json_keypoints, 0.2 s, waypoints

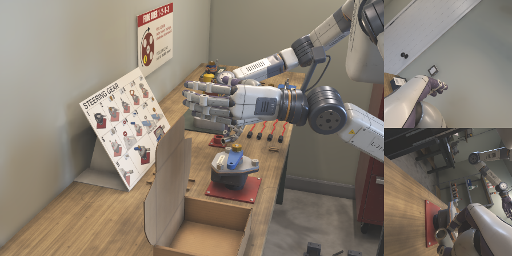R 460 -97 94, 17 60 -78, -79 56 26, 9, tips 16 29 124, 16 62 126, 6 44 63, -10 42 56, -22 41 51. L 400 467 458, 91 -40 3, -40 -91 -9, 96, tips 15 12 123, 21 -106 124, 4 -106 125, -13 -107 122, -28 -104 102. Base. Camera 199 1282 725, 25 -88 -39, -96 -29 2
{"right": {"points": [439.6, -169.3, 187.8, 471.9, -105.3, 90.5, 448.9, -89.0, 97.9], "thumb": [15.8, 28.9, 124.2], "index": [15.5, 61.9, 125.8], "middle": [6.5, 44.4, 62.5], "ring": [-10.0, 42.2, 56.4], "little": [-21.8, 41.5, 51.2]}, "left": {"points": [290.1, 515.1, 454.4, 376.7, 413.8, 452.7, 423.0, 519.6, 463.1], "thumb": [15.0, 12.0, 123.1], "index": [21.1, -105.6, 124.2], "middle": [4.0, -106.2, 125.3], "ring": [-12.6, -106.9, 121.5], "little": [-28.2, -104.4, 102.2]}, "base": [0.0, 0.0, 0.000]}

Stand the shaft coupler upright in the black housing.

{"right": {"points": [428.7, -170.9, 184.3, 466.1, -104.1, 91.3, 448.8, -94.3, 93.6], "thumb": [18.1, 54.6, 114.5], "index": [19.8, 37.2, 115.5], "middle": [6.4, 44.4, 62.4], "ring": [-10.5, 41.6, 57.1], "little": [-21.2, 40.8, 51.2]}, "left": {"points": [289.8, 515.0, 454.5, 376.5, 413.7, 452.8, 422.8, 519.6, 463.1]}}
